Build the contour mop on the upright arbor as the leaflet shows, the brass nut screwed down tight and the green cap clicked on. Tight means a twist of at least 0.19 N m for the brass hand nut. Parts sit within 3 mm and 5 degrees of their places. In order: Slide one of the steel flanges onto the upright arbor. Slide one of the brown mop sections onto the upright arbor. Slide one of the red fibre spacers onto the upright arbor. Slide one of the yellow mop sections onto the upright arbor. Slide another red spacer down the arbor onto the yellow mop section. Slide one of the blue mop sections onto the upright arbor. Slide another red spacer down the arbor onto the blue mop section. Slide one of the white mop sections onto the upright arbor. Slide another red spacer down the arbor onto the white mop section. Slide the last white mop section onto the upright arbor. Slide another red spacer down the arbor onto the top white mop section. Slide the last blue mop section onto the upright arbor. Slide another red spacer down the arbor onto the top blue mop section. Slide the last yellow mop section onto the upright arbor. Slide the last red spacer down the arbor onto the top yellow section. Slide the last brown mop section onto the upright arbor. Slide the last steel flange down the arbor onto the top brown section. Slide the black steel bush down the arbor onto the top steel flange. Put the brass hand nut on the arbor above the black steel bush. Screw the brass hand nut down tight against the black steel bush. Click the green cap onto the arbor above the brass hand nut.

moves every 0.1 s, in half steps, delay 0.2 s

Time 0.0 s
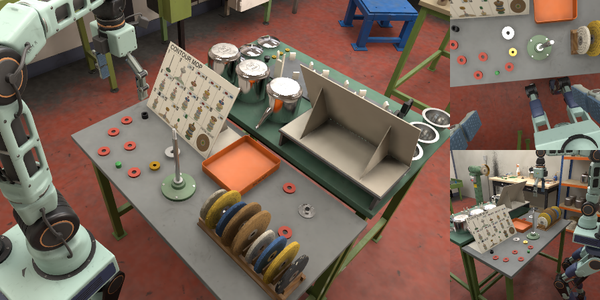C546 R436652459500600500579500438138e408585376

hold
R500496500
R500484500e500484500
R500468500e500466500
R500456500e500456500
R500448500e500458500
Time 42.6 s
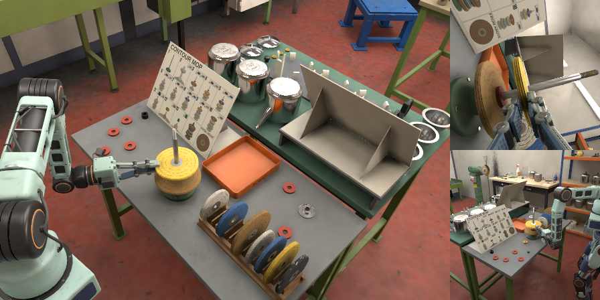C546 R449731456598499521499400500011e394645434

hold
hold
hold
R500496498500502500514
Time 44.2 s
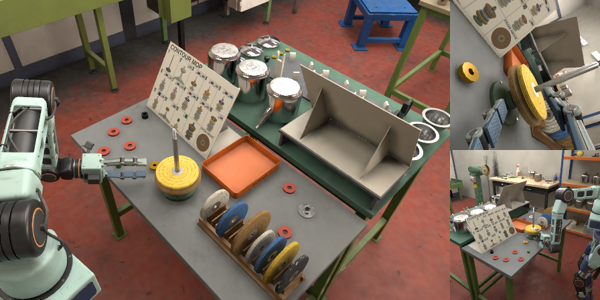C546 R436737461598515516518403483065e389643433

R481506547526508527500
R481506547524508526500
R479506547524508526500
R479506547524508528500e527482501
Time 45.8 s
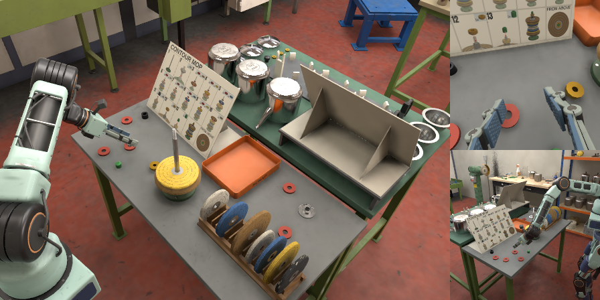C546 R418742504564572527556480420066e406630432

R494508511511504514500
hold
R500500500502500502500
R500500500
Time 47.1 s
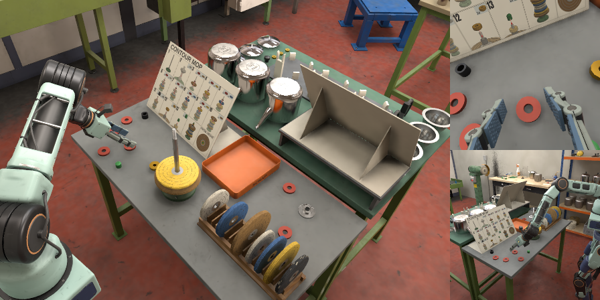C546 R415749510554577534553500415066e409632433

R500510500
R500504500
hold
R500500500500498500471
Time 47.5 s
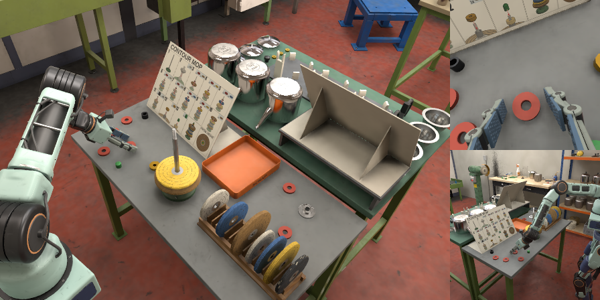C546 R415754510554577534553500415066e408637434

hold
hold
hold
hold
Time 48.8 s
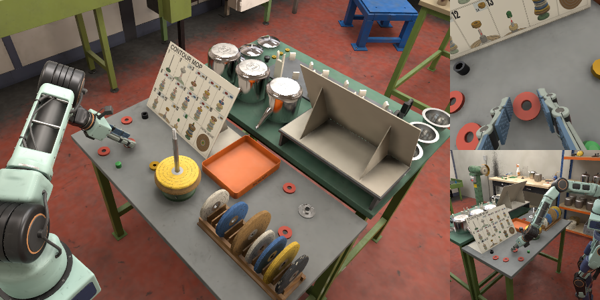C546 R416748509554577534553500416044e409631433

R546420456498506500500
R548422453498508498500
R549422453
R551422451498506498500
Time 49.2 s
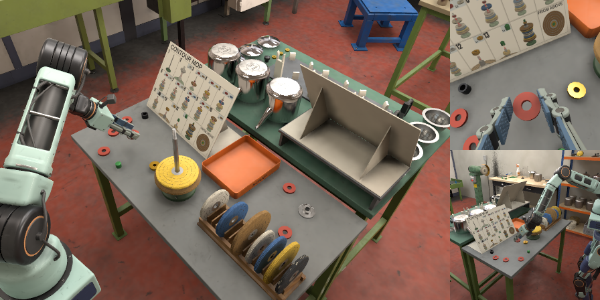C546 R422732503555577534552501414044e416613426

R551422451498508500500e532430446
R549424453
R551424451500506498500
R551424449500506498500
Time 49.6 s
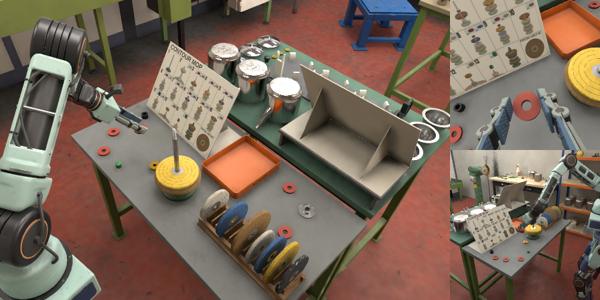C546 R434713491556577531547500412044e422596415

R551424451498506500500
R551424453498506500500
R555426450498508500500
R556430445
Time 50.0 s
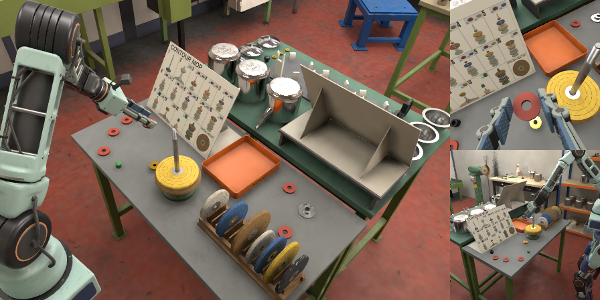C546 R444698481558576529545500411044e426581400

R558442443500506498500
R561458440500506498500
R553480448500506500500
R539498461e506490472
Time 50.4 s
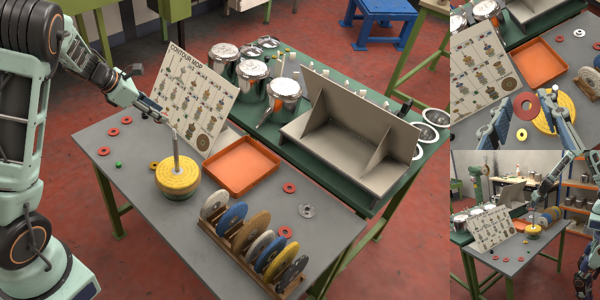C546 R456682470558577526541500409044e425570384

R522504479
R511504492
R502502498498502500500
R500500500
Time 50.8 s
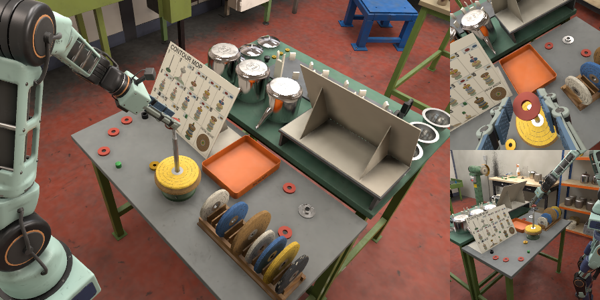C546 R466679460559577525539500408044e426567376

hold
hold
R500512502
R500526502
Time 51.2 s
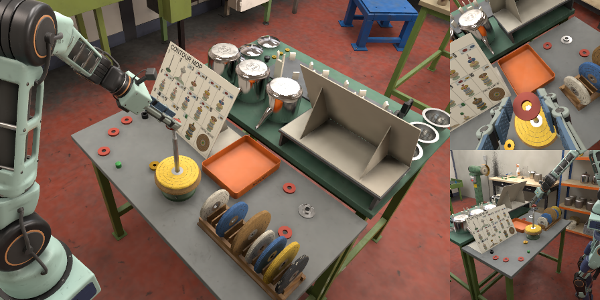C546 R467679459559577524538500407044e426567377

R500536500
R500538500
R498540500
R498540500
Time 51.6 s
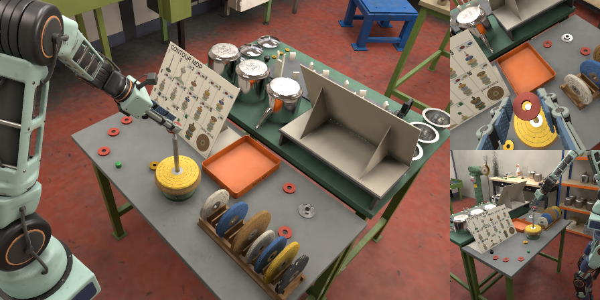C546 R467684460559577524538500407044e427569380

R500544498
R500546500
R500556500
R500568500
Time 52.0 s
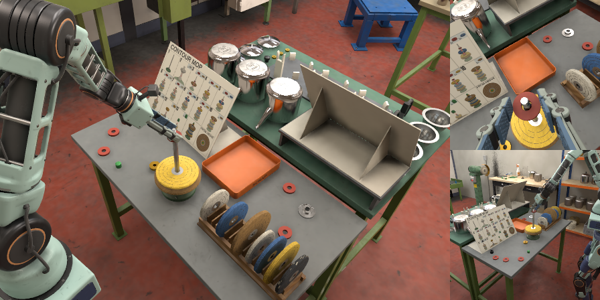C546 R467692460560577524538499407044e430573386

R498572500
R498570500
R498570498
R498572500e525550542
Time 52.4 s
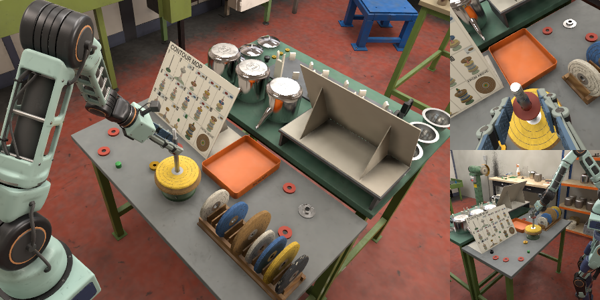C546 R467707460560577524537499407044e433580396

R498568500
R498564498
R498548498
R498534500
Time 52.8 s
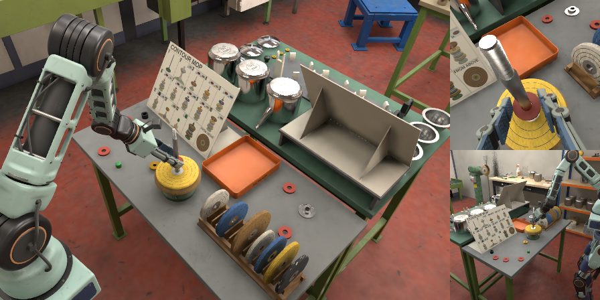C546 R467722460560577524537499407044e438591405

R498518500
hold
hold
R498500498500500502517
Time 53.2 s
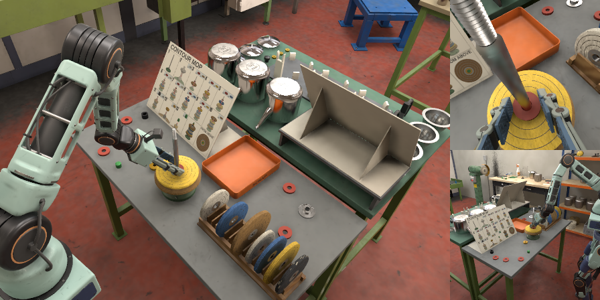C546 R467731460560576524538499407044e440597410

hold
R500498498500500500500
R502498500
R498498500
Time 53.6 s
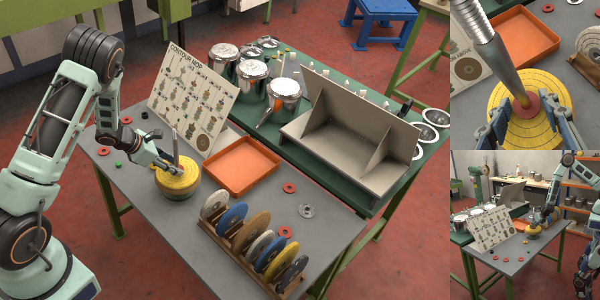C546 R466731460559577524538500407053e440597409

R487486495
R475472487
R466464474496496503500
R465464460489494508464
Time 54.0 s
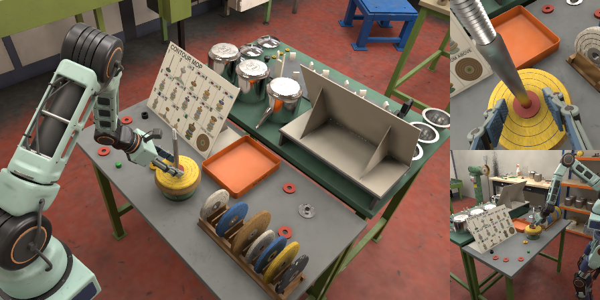C546 R466730459559577524538500407061e439596409

R487466439485490515500
R516470421481488518500
R548474418481488518500
R569478429481490518500
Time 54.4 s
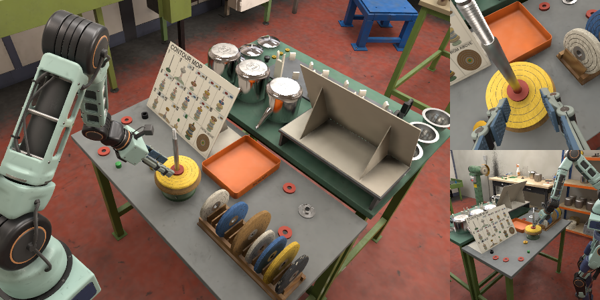C546 R459722451554582522542497409047e437585400

R583480438483492516500
R591482444487492515500
R591486444489490515500
R590490442491490514500e554500434
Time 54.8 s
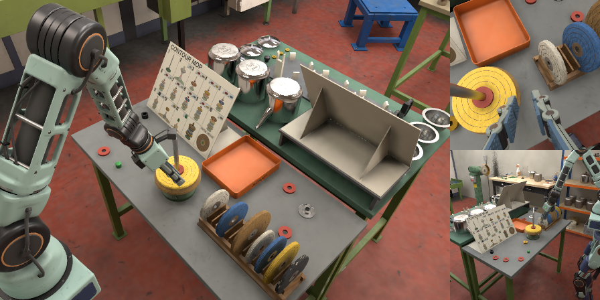C546 R470717436542589515549491414025e441576384

R588496441494488511500e563508428
R586500441499486513500
R580504443502486512500
R573506446504486509500
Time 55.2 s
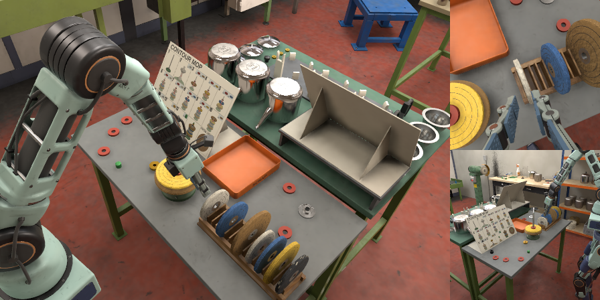C546 R493714422530595511557491419025e452576369

R555510458506488507500
R534512477505490505500
R516508490
hold
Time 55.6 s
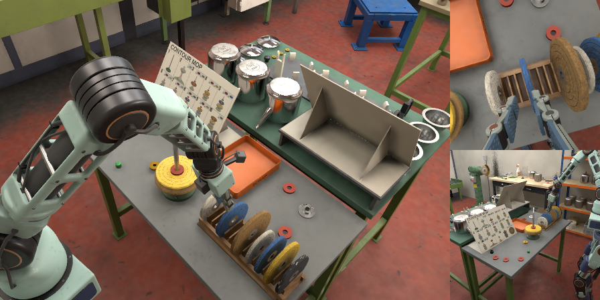C546 R508716411521597516565498424025e464581352

hold
hold
R502516502
R503530505
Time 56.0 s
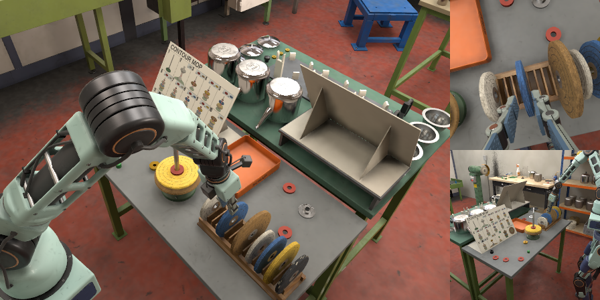C546 R510717410519597517567500426025e467582349

R506534507
R505530505
R505518503500500500500
hold
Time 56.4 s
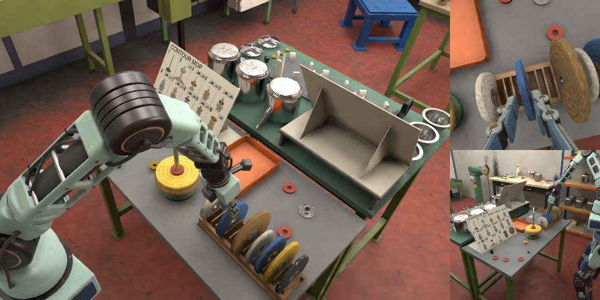C546 R510722411519597517567500426025e469585352

hold
hold
R498500498500500500475
hold
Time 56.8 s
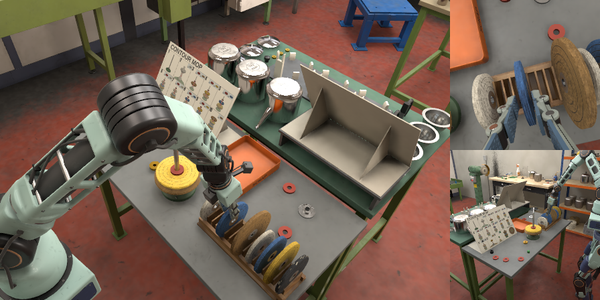C546 R511724411519597517567500426025e470587354

R500500500
hold
hold
hold
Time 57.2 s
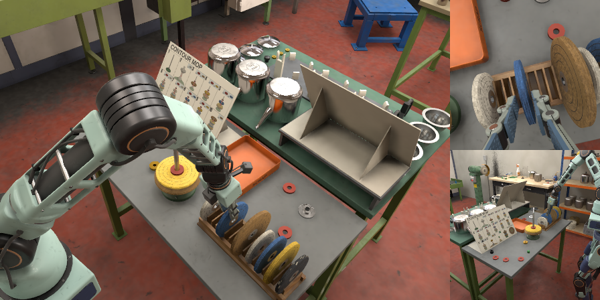C546 R511724411519597517567500426025e470586354

hold
hold
hold
hold
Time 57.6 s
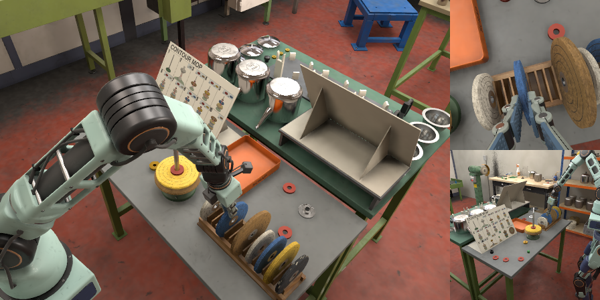C546 R511724411519597517567500426011e470587354

R500488500
R500466500e490488473
R502440500
R502420500
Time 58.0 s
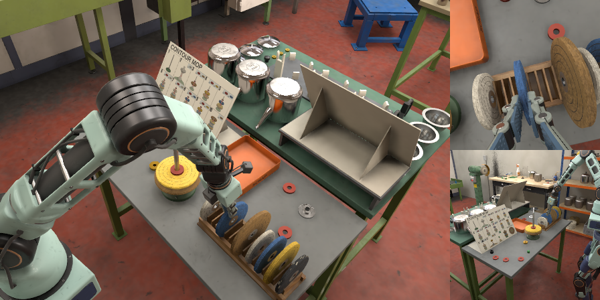C546 R511724411519597517567500426011e470586353

R496422503499498496500
R489444506496496489500
R477462519490492482500
R462468532486488474500
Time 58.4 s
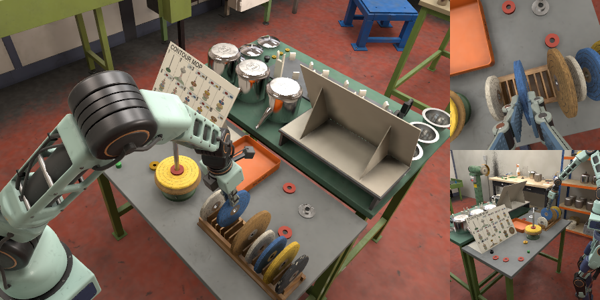C546 R511708411520596517568499426011e463580346

R449468539485486468500e425462571
R443468542485486468500
R445470542483488469500
R447472542483488469500
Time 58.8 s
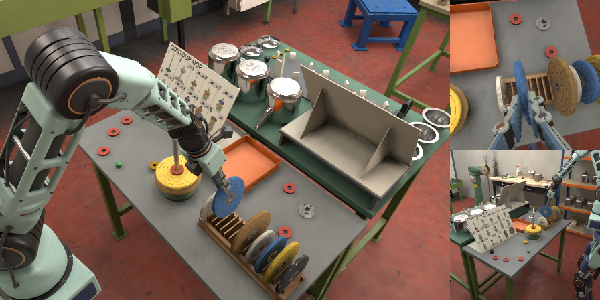C546 R503701417537592511571480433011e449571358

R449474541485486468500
R449476539485486468500
R449478539485486468500
R449478539485486468500
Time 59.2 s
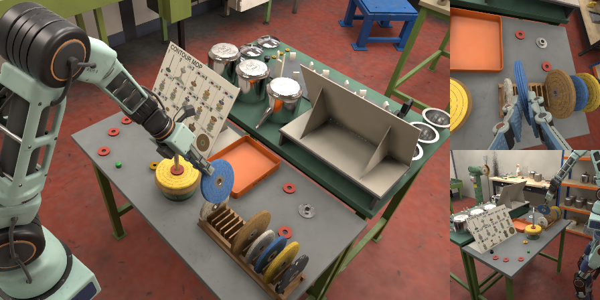C546 R491694426557582505570455444011e438568369

R451476539485486468500
R451478539485486468500
R451480539485486468500e489532566
R452482536485486468500
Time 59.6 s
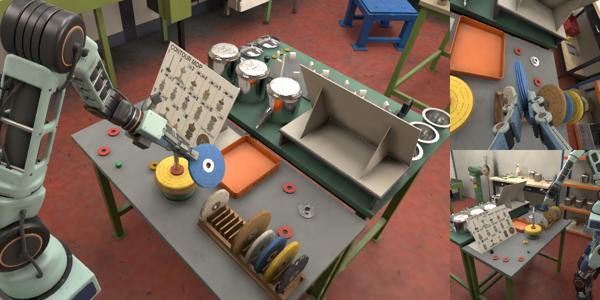C546 R480689434575566504561433457011e434572381

R456482534485486468500
R456482534485486466500
R456484534485486466500
R458488533485486468500
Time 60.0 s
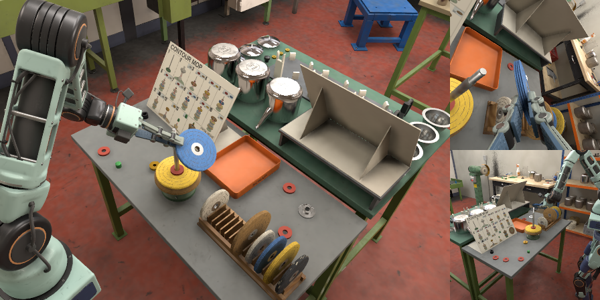C546 R470685442588547506547416472011e431579395

R459492531485486468500
R459496531485486466500
R461502530485486468500
R463508528486488470500e445554550
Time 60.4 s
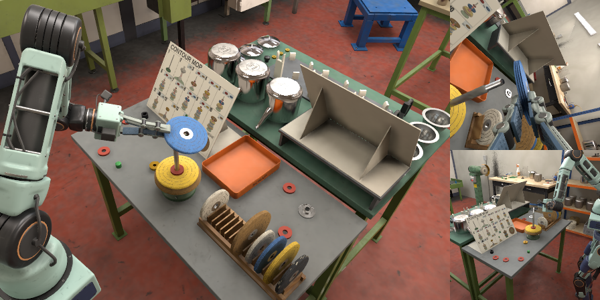C546 R460682450596525512527405486011e423588409

R470512521488490474500e441548541
R479514515492490481500e450536527
R489510506496494489500e470522514
hold
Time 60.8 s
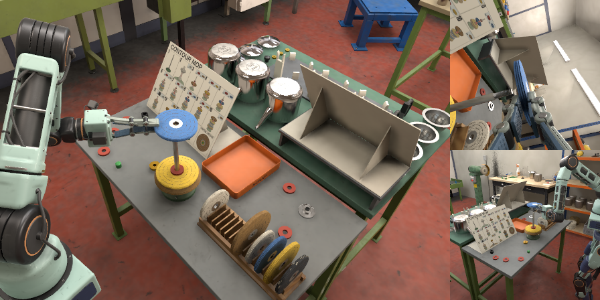C546 R452683456598504519505400498011e411600420

hold
hold
hold
R502514500e485508505
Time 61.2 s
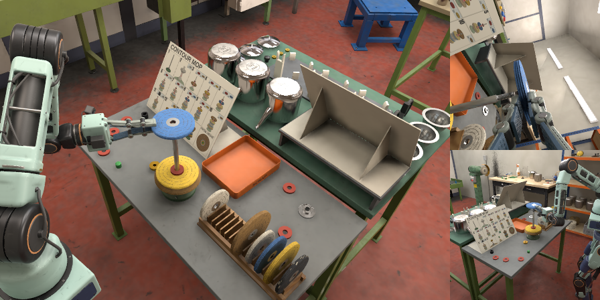C546 R451684456598500521500400500011e408603422

R504528501e469516510
R500538502e462524514
R500542500e466530515
R500550498e477540519
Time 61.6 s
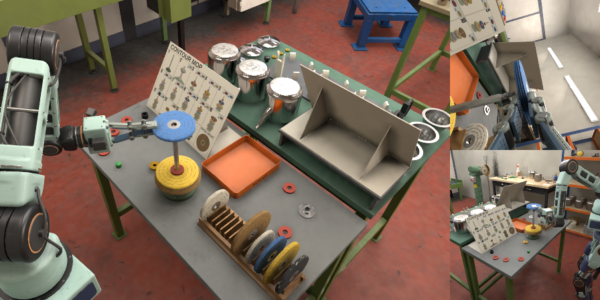C546 R451687457598500521500400500011e404605423

R500558498
R500570500
R500582500
R502592500
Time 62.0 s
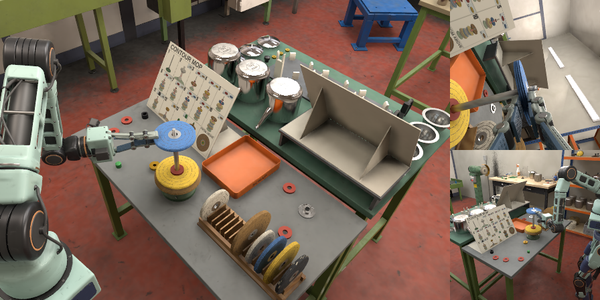C546 R451698456598500521500400500011e399614427

R502598498
R502592498
R502576498e502570510
R502556498
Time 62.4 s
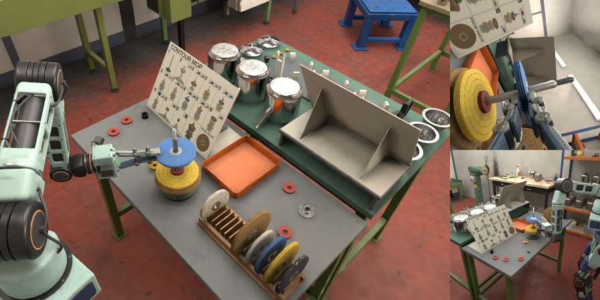C546 R451718457598499521499400499011e397633433

R502536500
R502518498
hold
hold
